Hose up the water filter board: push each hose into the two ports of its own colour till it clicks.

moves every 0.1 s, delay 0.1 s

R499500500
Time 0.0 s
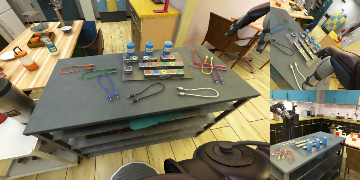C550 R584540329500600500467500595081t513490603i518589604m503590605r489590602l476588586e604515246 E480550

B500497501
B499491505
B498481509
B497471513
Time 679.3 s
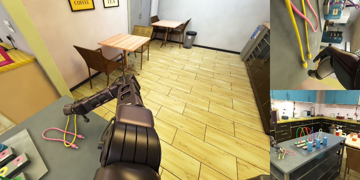C541 R404640358476567570406500467015t513520604i513559605m505536562r491534555l482533550e495578343 E414541

hold
hold
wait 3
R501498499
hold
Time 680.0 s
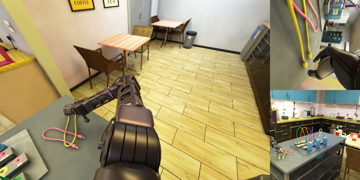C541 R404640358475567570406500467015t513520604i513559605m505536562r491534555l482533550e495579342 E414541

hold
R500500499
hold
R500502498500499500500t500503500i500497500
R501505498500497500500t501510498i501490498m500501498r500500499l500500499
R502509498500496500500t500505499i500496499m500501500r500499500l501500500
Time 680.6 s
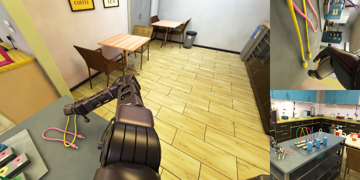C541 R404640358475567570406500467015t513520604i513559605m505536562r491534555l482533550e495579343 E414541

R501512498501495500500t500499500i500501500r500500501
R501513498501496500500i499505501r500500501l500500501
R501511498m500500501
R500508498
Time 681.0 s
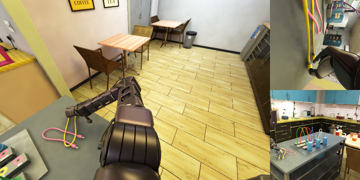C541 R405645358471566569408500461011t513523604i513556605m505537562r491534556l482533550e496581342 E414541

hold
hold
hold
Rt500504500i500496500
hold
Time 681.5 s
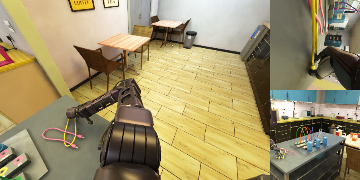C541 R405647358471566569408500461013t513522604i513557605m505537563r491534556l482533550e496583341 E414541

Rt500504500i500496500
Rt500503500i500496500
Rt500503500i500496500
Rt500503500i501496500
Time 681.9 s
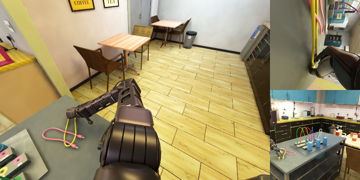C541 R405647358471566569408500461006t513526604i513553605m505537563r491534556l482533550e496583341 E414541

Rt500503500
Rt500505498i501494498m500500499r500500499l500500499
Rt501512496i502487495m500500497r500500497l501500498
Rt502518493i503481492
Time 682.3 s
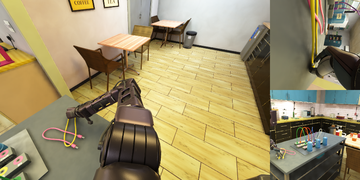C541 R405647358471566569408500461004t513528604i513551605m505537562r491534555l482533550e496583341 E414541

R500498499t501515495i502486495m500500497l501500498
R500494499t501509497i501492497m500500497r500500498l501500498
R500489499t501507498i501494498r500500498
R500484500m500500497r500500498l500500498
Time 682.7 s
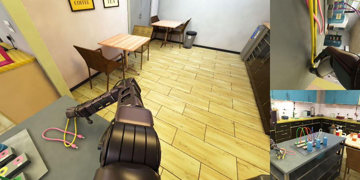C541 R405646358471566569408500461003t513528604i513550605m505537558r492534552l483533547e496582341 E414541

R500485499r500500498l500500498
R500492499m500500498r500500498
Rm500500498r500500498l500500498
hold
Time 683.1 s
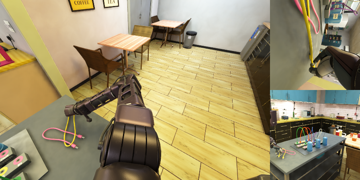C541 R405641358471566569408500461003t513528604i513550605m505537556r492534550l482533545e496578343 E414541

Rm500500498r500501498l500501499
Rt501510497i502490497l500501499
Rt501511496i502489496m500501498
Rt501512496i502488496r500501499l500501499
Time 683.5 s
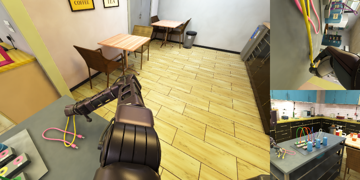C541 R405641358471566569408500461003t513528604i514550605m505537554r492534548l482534544e496578343 E414541

hold
R501496498
R502489497
R503482495498502499500
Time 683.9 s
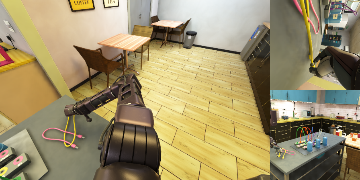C541 R405640357471566569408500461003t513528604i514550605m505538553r492535547l482535543e496578343 E414541

R504479493494505497500r499501499
R504480492490508496500
R504483492487510496500
R504484493486511496500
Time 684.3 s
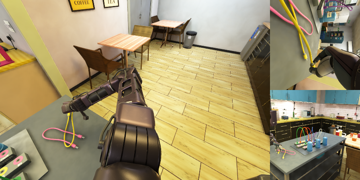C541 R407633355479574564405500469003t513528604i514550605m505538553r491536547l482535543e497571345 E414541

R504484494485511496500
R504484493485512496500
R504485493485512497500
R504486493485512498500
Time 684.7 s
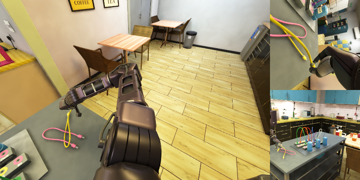C541 R409626351494589546401500488003t513528604i514550605m505538553r491536547l482535543e497565345 E414541

R503485494484511499500t502511497
R504485494484511499500
R504485494485512500500
R504486493485512501500
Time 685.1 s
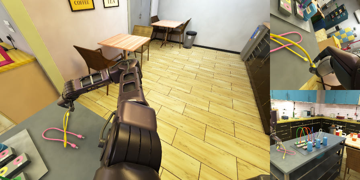C541 R411620348501597525400500505003t513528604i514550605m505538553r491536547l482535543e498561346 E414541

R504486493484512501500
R505486493484511502500
R505486493485511503500t503512496
R505486493485512503500
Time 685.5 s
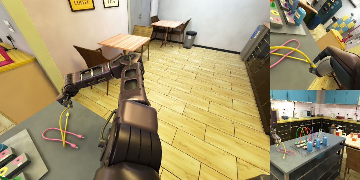C541 R413615345500600502402500522003t513528604i514550605m505538553r491536547l482535543e501554346 E414541

R505487493485512504500
R505487493486511504500
R505487493486511505500
R505487492486512506500
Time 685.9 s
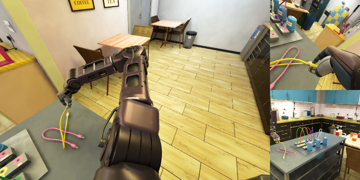C541 R414610342494599484407500536003t514528604i514550605m505538553r491536547l482535543e503548345 E414541

R505486492486512507500t501513495i502487495
R505487492486511507500t501516494i502484494
R504487493486511507500t502518493i503482492
R504487493487511508500t502520492i504479491
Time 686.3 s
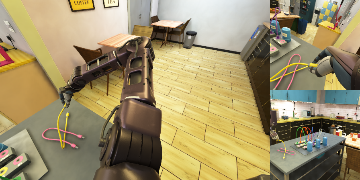C541 R416603339478591464415500553003t514529604i514550605m505538553r491536547l482535543e508539343 E414541

R504486494487512509500t502523490i504477489
R504485494488512509500t503525488i502474486
R503486494488512510500i505475487
R502485494490513508500
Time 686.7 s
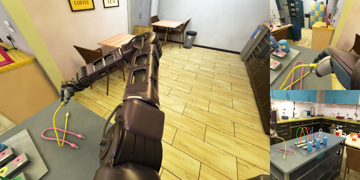C541 R417598337461581456425500566002t514529604i513550605m505538552r491536547l482535543e513537342 E414541

R501481494494515505500
R500477495497517503500
R498474496499519502500
R498473497500519500500
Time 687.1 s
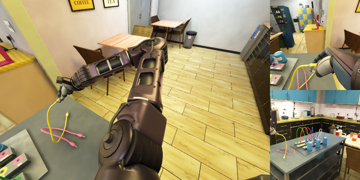C541 R417589335445574460441500581002t514530604i513550605m505538552r491536547l482535543e519541341 E414541

R497473498500519500500
R496476499500518500500
R496480500500515500500
R497487499500510500500
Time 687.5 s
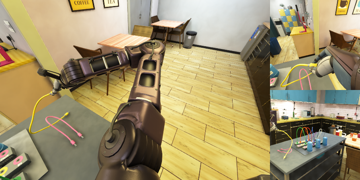C541 R416577336436574478467500595002t513530604i514550605m505538552r491536547l482535543e516544343 E414541

hold
R499499499
hold
hold
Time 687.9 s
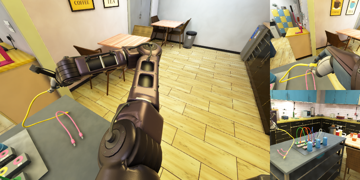C541 R415576336435574480471500596002t513530604i514550605m505538552r491536547l482535543e514545343 E414541

hold
hold
R499500498
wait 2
R499500499
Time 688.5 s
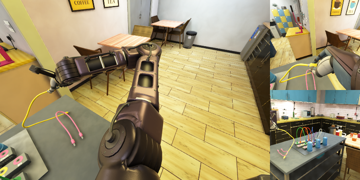C541 R415576336436574480471500596002t513530604i514550605m505538552r491536547l482535543e514545344 E414541

hold
R499500498
R498501492501496500500
R496502485501491499500
R494504478501487498500
R492505473501485498500
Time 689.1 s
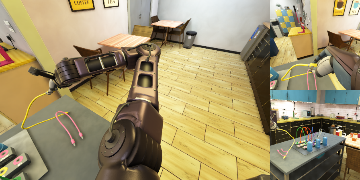C541 R414577333437574477465500594002t513530604i514550605m505538552r491536547l482535543e513545344 E414541

R492506471501483498500t503521491i504477489
R493507470501482498500t502513496i502485494
R495508471501483498500t502510497i502488496
R496508471501483498500
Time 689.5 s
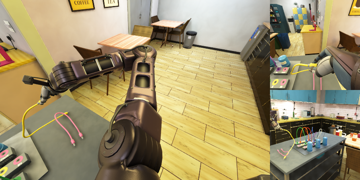C541 R411580321447577464444500583002t514529604i513550605m505538552r491536547l482535543e510548345 E414541

R496509471502483498500
R497510471502483499500t500512496
R498511471502483499500
R499511472501483498500
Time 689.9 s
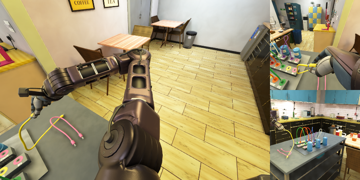C541 R410584309459579455425499566003t514528604i514550605m505538552r491536547l482535543e505551345 E414541

R500511472501483498500
R501512473502483499500
R502511476502485500500
R502508482501489500500
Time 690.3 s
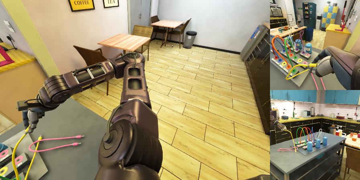C541 R411590296475581448410500543003t514528604i514550605m505538552r491536547l482535543e499556346 E414541

R501504489501494499500
hold
R500500499
hold
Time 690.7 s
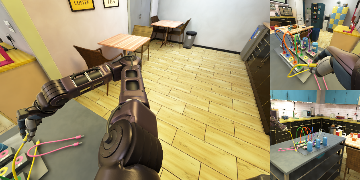C541 R411591292479582447407500536003t514528604i514550605m505538552r491536547l482535543e498557346 E414541

B499501500
B491504500
B478511500
B465517501
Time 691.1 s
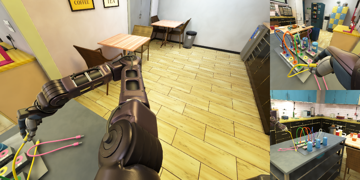C541 R411592292480582447407500536003t514528604i514550605m505538552r491536547l482535543e499557345 E414541

R506496495500500501500 B459520501
B463518500
B474512500
B490506500
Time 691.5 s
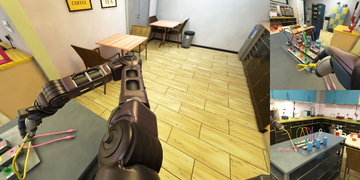C541 R410590293479582447407499536003t514528604i514550605m505538552r491536547l482535543e497557347 E414541

B503508495
B511518485
B516530476
R502497492 B520542468
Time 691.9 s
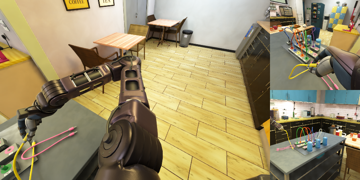C542 R411592292479582446407500536003t514528604i514550605m505538552r491536547l482535543e497558344 E414541

B523549463
B526553460
B527555458
B526552459
